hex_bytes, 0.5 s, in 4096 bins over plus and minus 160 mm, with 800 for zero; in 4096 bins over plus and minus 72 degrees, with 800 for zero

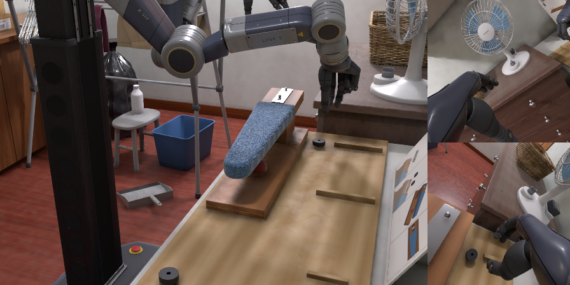R 265 362 1079, 0 100 0, 51 1 86, 41, tips 15 19 124, 24 75 125, 6 75 125, -10 40 66, -21 39 59. L 153 235 1476, 32 94 -12, -88 34 34, 96, tips 15 12 123, 21 -106 124, 4 -106 125, -13 -107 122, -28 -104 102. Base. Camera 477, 0 39 92, 100 1 0

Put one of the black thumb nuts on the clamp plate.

7DA8029F180080080090D8008008008008008008008008008008008008008008008008047FD800800800000800800800800800800800800800800800800800800800800800800
